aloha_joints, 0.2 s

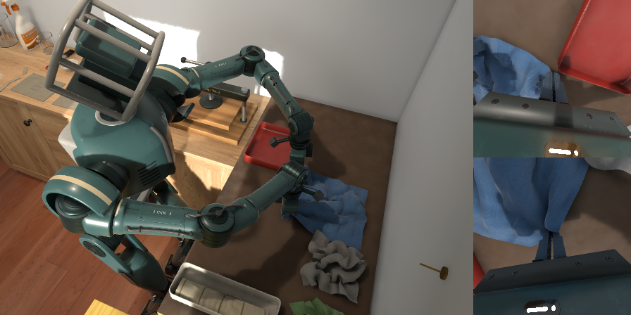R joints 79 -13 -96 52 -96 81 50, 480 123 15, 0 0 -100, 28 -96 0, 6. L joints 88 57 -99 102 83 -77 51, 476 286 64, 9 2 -100, -9 100 1, 2. Torso joints 397. Base. Camera 529 -540 1017, -21 63 -75, 95 33 1
[1.543, 0.993, -1.728, 1.775, 1.443, -1.349, 0.889, 0.02, 1.383, -0.231, -1.682, 0.900, -1.674, 1.406, 0.869, 0.06, 0.397, 0.000, 0.000, 0.000]

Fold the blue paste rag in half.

[1.558, 1.002, -1.719, 1.791, 1.445, -1.363, 0.885, 0.02, 1.412, -0.211, -1.674, 0.949, -1.672, 1.427, 0.904, 0.01, 0.397, 0.000, 0.000, 0.000]
